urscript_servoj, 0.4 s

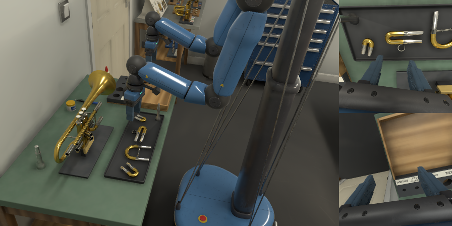R joints 2 10 103 0 -113 -2, 486 -227 142, 0 0 -100, 0 100 0, 94. L joints -6 3 104 0 -103 -3, 456 174 96, 5 0 -100, 16 99 1, 54. Torso joints 763. Base. Camera 155 1152 826, 12 -81 -57, -98 -20 7
servoj([0.0264, 0.1733, 1.7955, -0.0007, -1.9692, -0.0265]) # right
rq_move(0) # right
servoj([-0.1129, 0.0438, 1.8064, -0.0044, -1.8043, -0.0527]) # left
rq_move(107) # left
set_torso([0.763])
set_base([0.000, 0.000, 0.0000])

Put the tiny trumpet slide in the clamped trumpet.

servoj([0.0262, 0.1727, 1.7966, -0.0003, -1.9693, -0.0262]) # right
servoj([-0.3029, 0.0508, 1.6812, -0.0002, -1.7011, -0.0062]) # left
rq_move(122) # left
set_base([0.000, 0.000, -0.0001])
